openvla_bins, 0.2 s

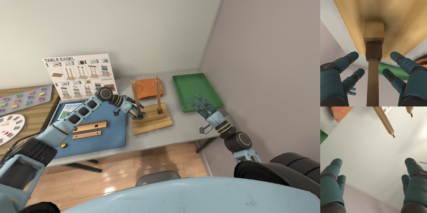R 179 -26 499, -55 -75 38, -54 -3 -84, 112, tips 19 -66 131, 19 66 131, -19 66 131, -19 -66 131. L -114 33 637, 69 40 60, -27 -63 73, 57, tips 19 38 131, 19 -35 131, -19 -26 130, -19 26 130. Base. Camera 637, 0 -59 -81

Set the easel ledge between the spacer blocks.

128 128 128 128 128 128 255 128 128 128 128 128 128 128 128 128 128 128 128 111 120 116 124 124 126 218 127 132 129 128 123 129 128 120 128 128 136 128 128 128 128
